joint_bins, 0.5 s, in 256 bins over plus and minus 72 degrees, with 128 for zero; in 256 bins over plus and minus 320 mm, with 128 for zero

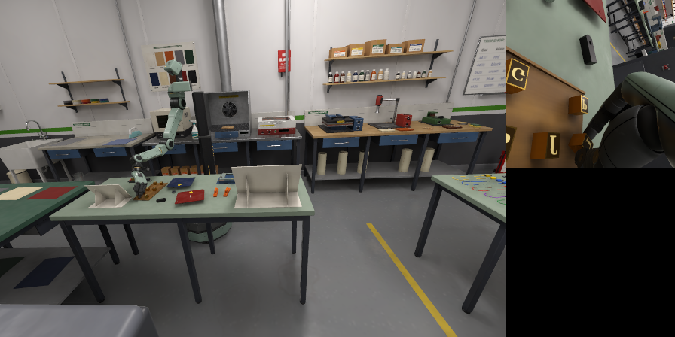R joints -61 34 58 30 -57 -87, 359 677 34, 36 30 -88, -64 77 0, 5, tips 20 39 149, 21 73 151, 8 52 89, -14 48 80. Torso joints 723. Base. Camera -248 2131 730, -14 -91 -38, -98 18 -6

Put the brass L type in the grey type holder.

129 127 137 127 123 135 0 128 133 126 129 124 126 128 128 126 128 128 125 128 128 128 128
